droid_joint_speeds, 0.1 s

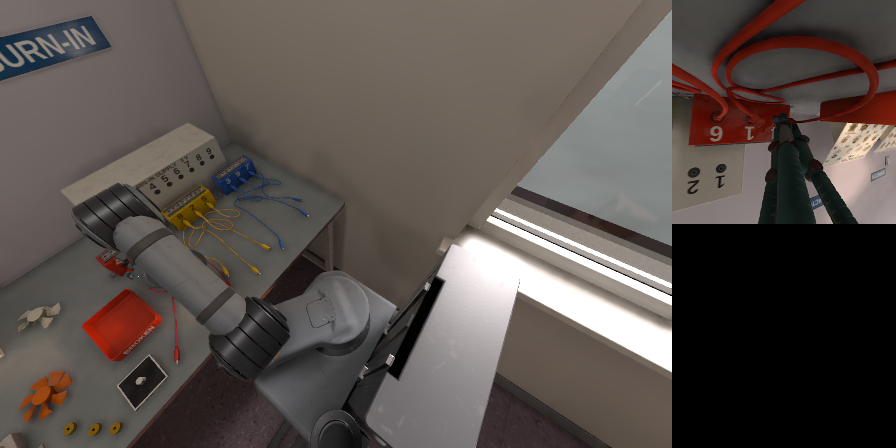R joints -57 59 55 127 135 75 -70, 670 225 46, 82 35 -47, -58 48 -66, 14. Torso joints 703. Base. Camera -18 110 727, 33 -47 -82, -82 -58 0

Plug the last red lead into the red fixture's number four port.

[0.10, -0.10, 0.00, -0.12, -0.01, -0.14, 0.14, 1.00, 0.000, 0.000, 0.000, 0.00]
